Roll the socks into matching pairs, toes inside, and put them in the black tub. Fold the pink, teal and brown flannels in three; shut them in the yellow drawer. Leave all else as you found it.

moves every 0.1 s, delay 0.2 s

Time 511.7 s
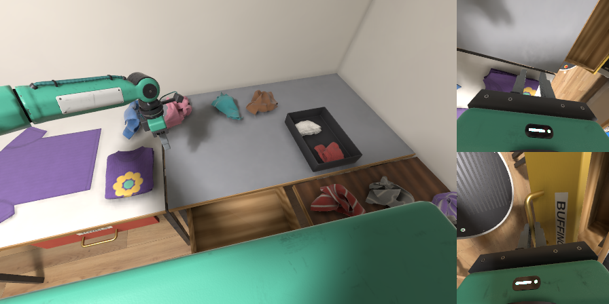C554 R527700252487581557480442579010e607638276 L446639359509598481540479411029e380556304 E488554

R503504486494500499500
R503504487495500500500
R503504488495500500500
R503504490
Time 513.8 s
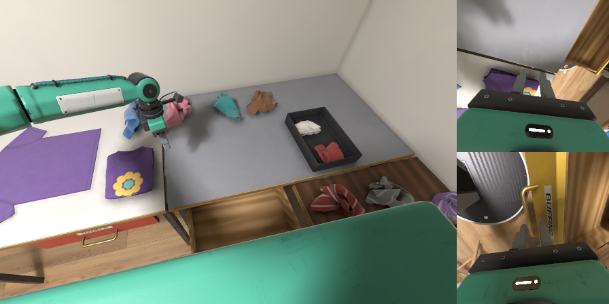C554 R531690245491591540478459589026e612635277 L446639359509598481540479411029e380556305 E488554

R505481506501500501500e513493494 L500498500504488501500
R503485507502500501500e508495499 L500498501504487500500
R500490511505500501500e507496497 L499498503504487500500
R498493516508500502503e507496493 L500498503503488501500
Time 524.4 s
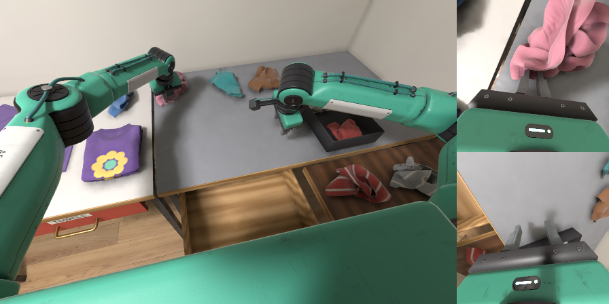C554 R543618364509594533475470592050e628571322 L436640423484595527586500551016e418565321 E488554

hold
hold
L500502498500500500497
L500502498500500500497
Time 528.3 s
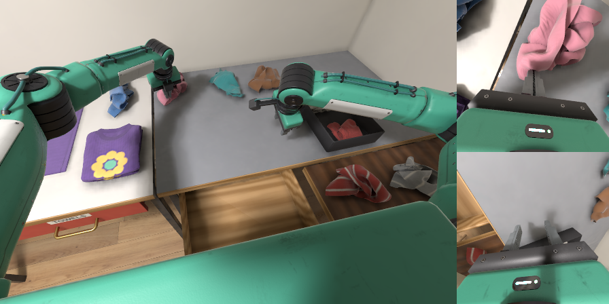C554 R543618363509594533475470592050e628571321 L437633420484595527586500551002e413559320 E488554

L501486498
L503474497
L504468495
L505470493
L505470493e500483501
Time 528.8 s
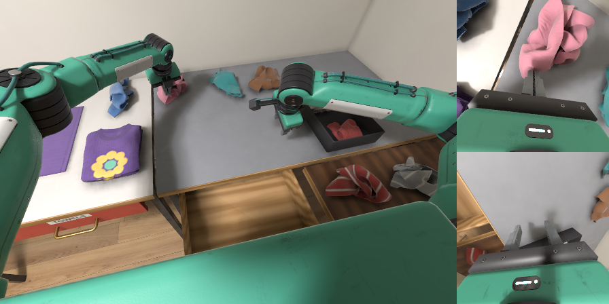C554 R543618363510594533475470592050e628571321 L438629420484595527586500551002e412556320 E488554

L507471492e500481499
L508471491
L509472490
L509473489
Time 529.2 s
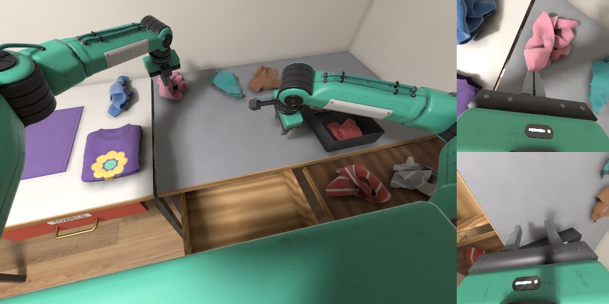C554 R543618364510594533475470592050e628571321 L441615417484595527586500551002e410547319 E488554

L509474488
L510474487500501501500
L512475485500502501500
L515476481501503500500
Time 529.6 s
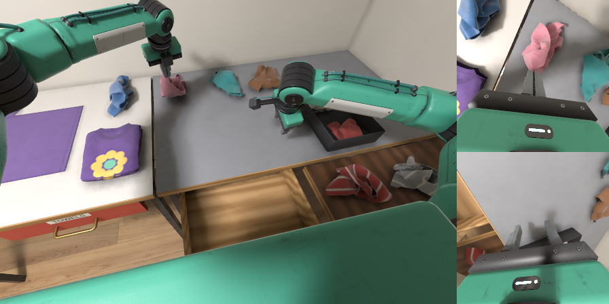C554 R543617364509594533475470592050e628571321 L445603413484595527586500551002e408540317 E488554

L516476478501503500500e494482495
L517477474e495481494
L520477471500502500500e496482494
L522479468500503500500
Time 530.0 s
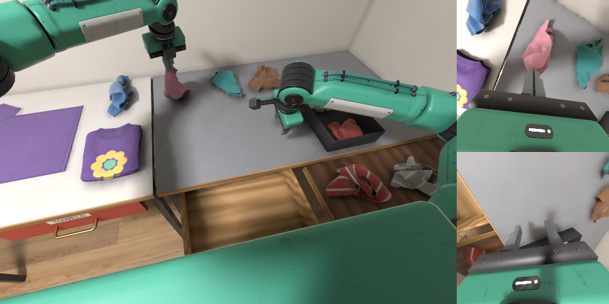C554 R543618363510594533475470592050e628571321 L451593406485595529588500547002e404533315 E488554

L523478466501503500500
L524479463501503501500
L526480461500503501500
L528480460500503500500e503483495
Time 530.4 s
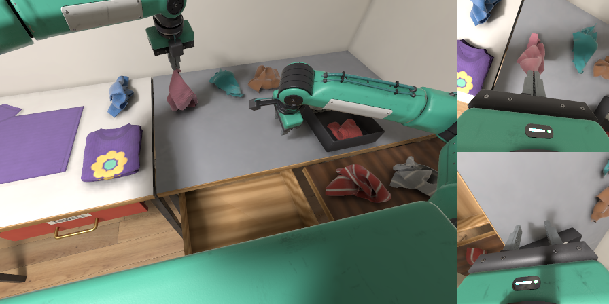C554 R543618364509594533475470592050e628571321 L459585395485594530589500545002e401525312 E488554

L526482462e504483495
L516489475500501500500
L505496490
hold
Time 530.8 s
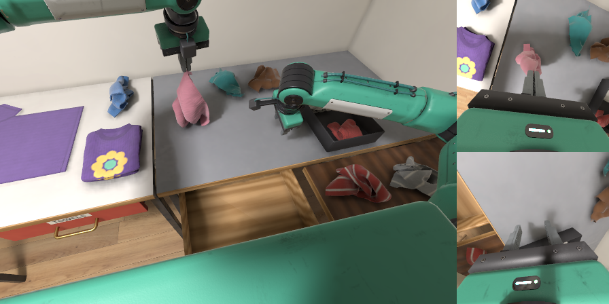C554 R543618364509594533475470592050e628571321 L472576377486594532591500541002e402518309 E488554

hold
hold
hold
R500498499
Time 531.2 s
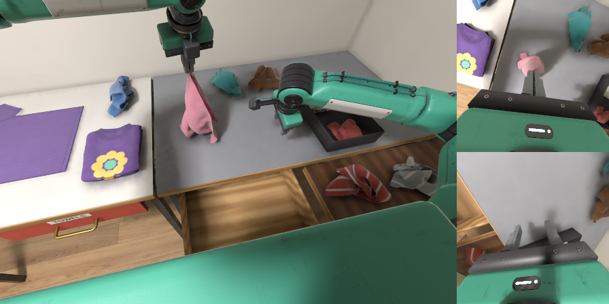C554 R543618364510594533475470592050e628571321 L474575375486594531591500540002e402517309 E488554

R499495499e499497501 L499495499e501497501
R499489499e499490501 L499488499e501491501
R499482498e499484501 L499481498e501484501
R500476498e499480501 L499477498e501481501
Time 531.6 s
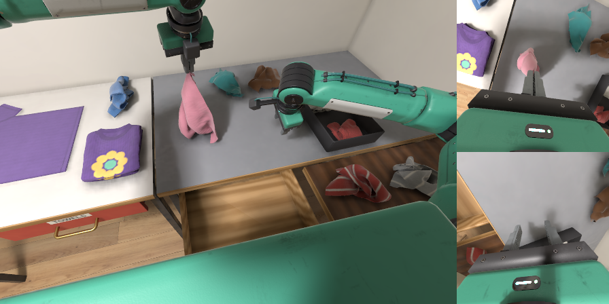C554 R543618364510594533475470592050e628570322 L474575375486594531591500540002e402516309 E488554

R499473499e499478501 L499473498e501479501
R499474499e499478501 L500474499e501479501
R499476499e499478501 L499476499e501479501
R500478499e499479501 L499478499e501480501
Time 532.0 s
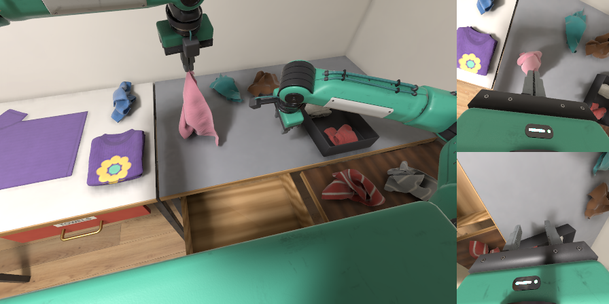C554 R543616364509594533475470592050e628570322 L474574375486594531592500540002e402516309 E488554

R500478499e499480501 L499478499e501481501
R499479498e499480501 L499479498e501481501
R499479499e499480501 L499479498e501481501
R499479499e499481501 L499479499e501481501
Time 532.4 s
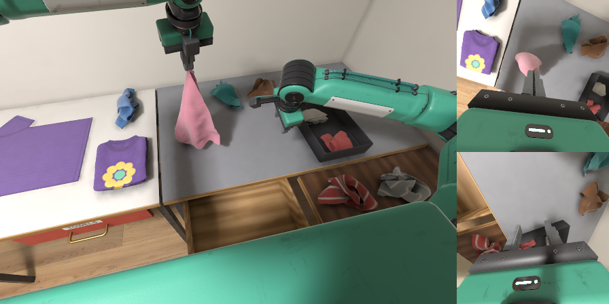C554 R543616364510594533475470592050e628570322 L474573375486594531591500540002e402516309 E488554

R499479499e499481501 L499479499e501482501
R499480498e499481501 L499481498e501483501
R499481498e499482501 L499482498e501484501
R500483499e499484500 L499483499e501485502
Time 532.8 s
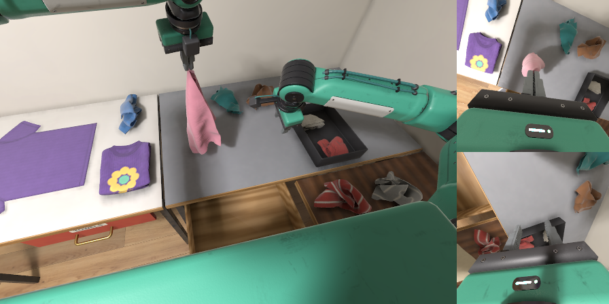C554 R543616364509594533475470592050e628569322 L474573375486594531591500540002e402515309 E488554

R500488499e499486500 L499487499e501486503
hold
hold
hold
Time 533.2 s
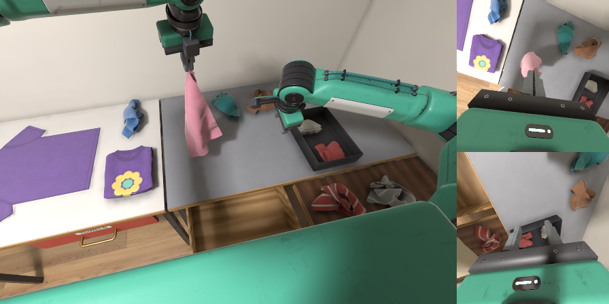C554 R543617364510594533475470592050e628570321 L474574375486594531591500540002e402516309 E488554

hold
hold
hold
hold
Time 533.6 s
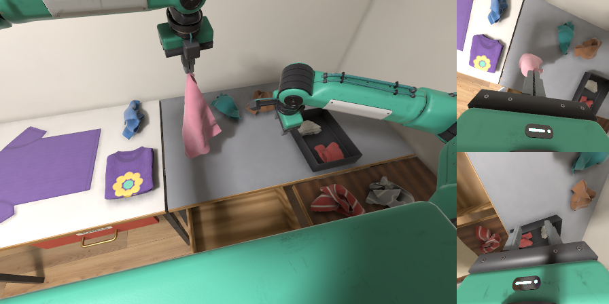C554 R544618364510594533475470592050e628571321 L474576375486594531591500540002e402517309 E488554

hold
hold
hold
hold
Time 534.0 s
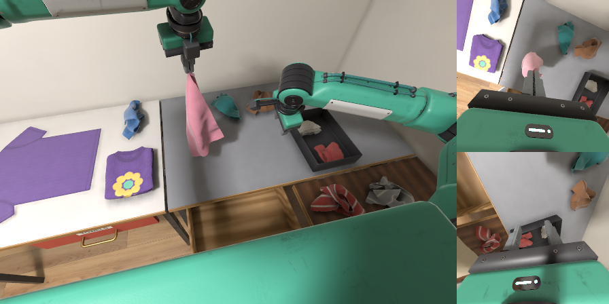C554 R543618364510594533475470592050e628571321 L474575375486594531591500540002e402517309 E488554

hold
hold
hold
hold
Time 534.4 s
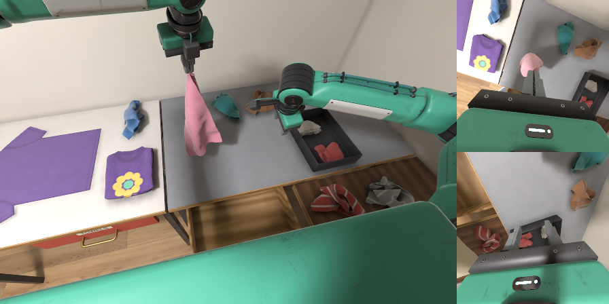C554 R543618364510594533475470592050e628571321 L474575375486594531591500540002e402517309 E488554

hold
hold
hold
hold
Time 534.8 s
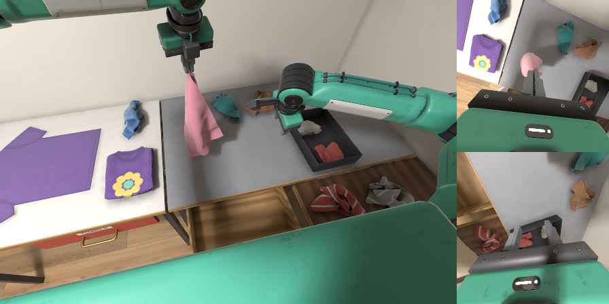C554 R543618364510594533475470592050e628571321 L474575375486594531591500540002e402517309 E488554

hold
hold
hold
hold
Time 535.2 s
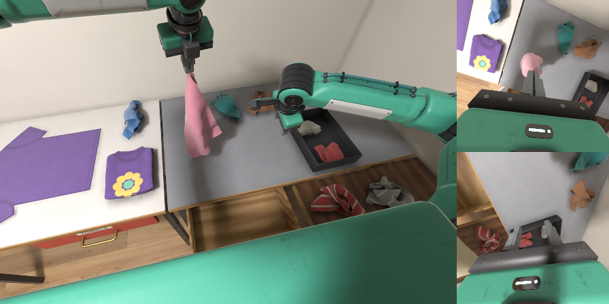C554 R543618364510594533475470592050e628571321 L474575375486594531591500540002e402517309 E488554

hold
hold
hold
hold
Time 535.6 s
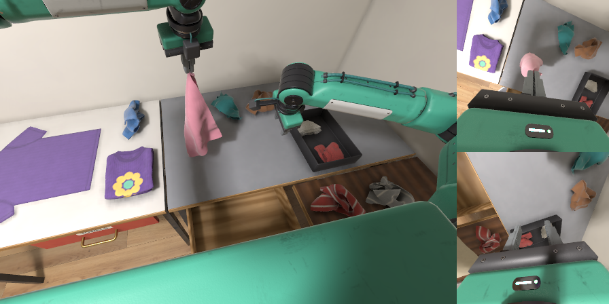C554 R543618364510594533475470592050e628571321 L474575375486594531591500540002e402517309 E488554

hold
hold
hold
hold
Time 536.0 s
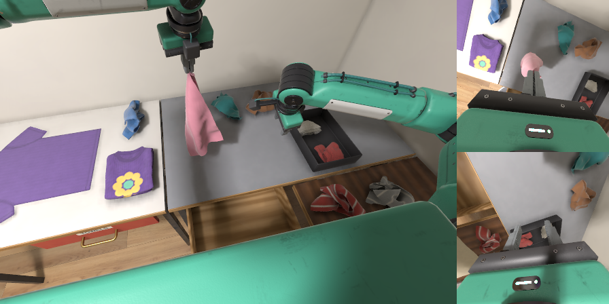C554 R543618364510594533475470592050e628571321 L474575375486594531591500540002e402517309 E488554

hold
hold
hold
hold
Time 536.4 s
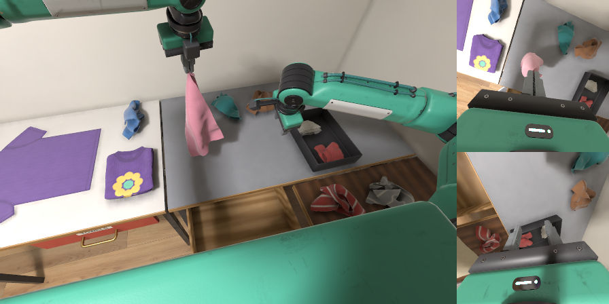C554 R543618364510594533475470592050e628571321 L474575375486594531591500540002e402517309 E488554

hold
hold
hold
hold
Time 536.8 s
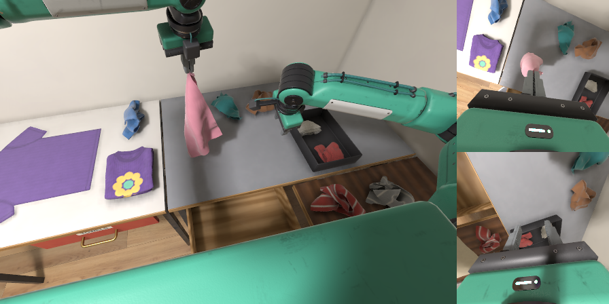C554 R543618364510594533475470592050e628571321 L474575375486594531591500540002e402517309 E488554

R493502502497499507500 L500501498
R487505504494498513503 L500504498
R485507505493498516500 L499505498
R484507505493497516500 L499504499
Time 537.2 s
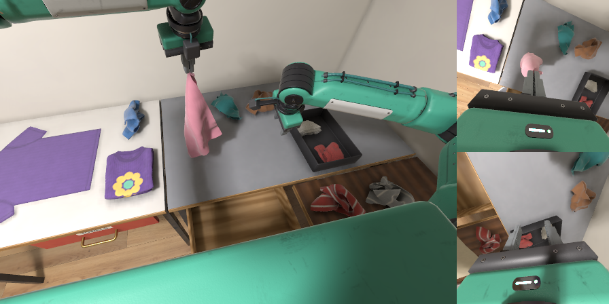C554 R542618364506595531476471593050e629571321 L474576375486594531591500540002e402517309 E488554

R484507506493497516500 L499503499
R484507505493498516500 L499503498
R484506505493498516500 L499503498
R484506505493497516500 L499503498
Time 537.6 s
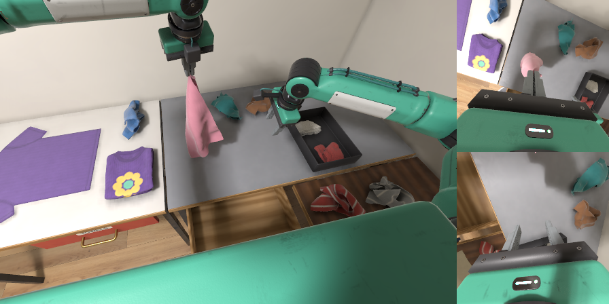C554 R536622367482596520478476595053e631574318 L474578375486594531591500540002e402518309 E488554

R484507506493497517500 L499502498
R485507506493498517503 L499501499
R485506505493498516500 L499500499
R484506505493498516500 L499500498
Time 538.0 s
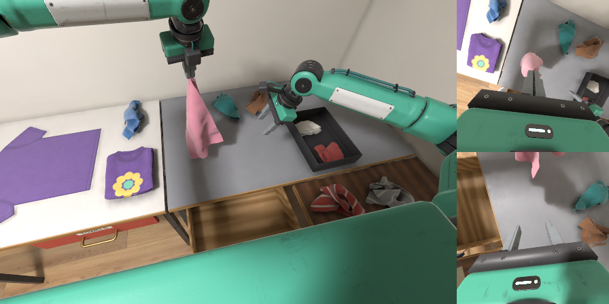C554 R529625370459591509480482596053e631578316 L474579375486594531592500540002e402519310 E488554

R484507505494497516500
R484507505494497516500e492515501
R485506506493498516500
R485506506493498516500 L499499499
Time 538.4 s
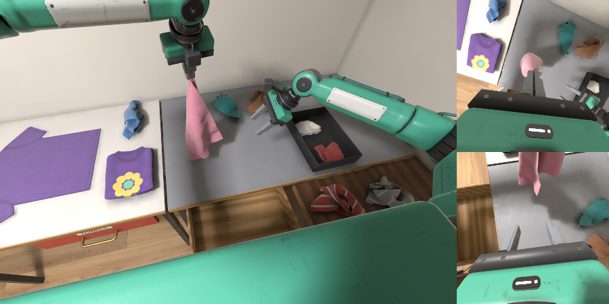C554 R524628372441581500481487597056e630584315 L474580375486594531592500540002e402519310 E488554

R484507505493498516503
R484507505493498516500
R485507505493498516500
R485506505493498516500
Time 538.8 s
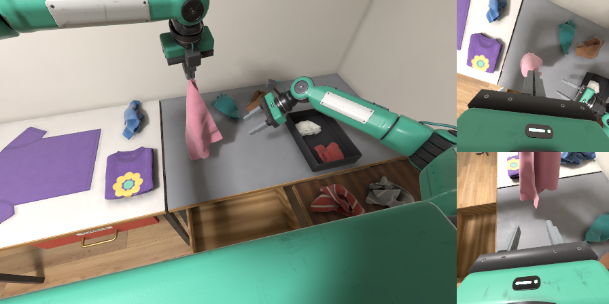C554 R517632376422561488480493598058e625592315 L474580375486594531591500540002e402519310 E488554

R484506505493497516500
R485506504494498515500
R491504502496499510500e484514503
hold
